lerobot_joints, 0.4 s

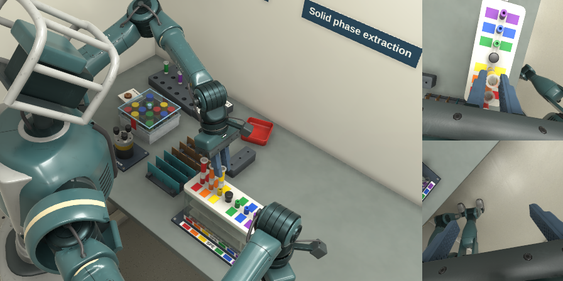R joints 101 77 -80 110 -81 108 -145, 381 -380 277, 0 0 -100, 0 -100 0, 110. L joints 117 20 -107 104 -72 64 20, 424 -14 241, 13 -22 -97, -86 -51 0, 20. Torso joints 443. Base. Camera 59 -855 1188, 27 68 -68, 95 -32 6
{"right_j1.pos": 100.8, "right_j2.pos": 76.9, "right_j3.pos": -80.2, "right_j4.pos": 110.2, "right_j5.pos": -80.6, "right_j6.pos": 108.2, "right_j7.pos": -145.0, "right_grip.pos": 100, "left_j1.pos": 116.8, "left_j2.pos": 20.0, "left_j3.pos": -106.7, "left_j4.pos": 104.2, "left_j5.pos": -71.9, "left_j6.pos": 63.7, "left_j7.pos": 20.1, "left_grip.pos": 18, "t1.pos": 442.7, "forward.pos": 0.0, "left.pos": 0.0, "turn_left.pos": 0.0}

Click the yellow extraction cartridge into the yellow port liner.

{"right_j1.pos": 100.8, "right_j2.pos": 76.6, "right_j3.pos": -80.2, "right_j4.pos": 109.8, "right_j5.pos": -80.6, "right_j6.pos": 108.3, "right_j7.pos": -145.1, "right_grip.pos": 100, "left_j1.pos": 115.8, "left_j2.pos": 19.2, "left_j3.pos": -109.2, "left_j4.pos": 104.3, "left_j5.pos": -72.8, "left_j6.pos": 61.3, "left_j7.pos": 20.3, "left_grip.pos": 0, "t1.pos": 441.8, "forward.pos": 0.1, "left.pos": -0.1, "turn_left.pos": 0.0}
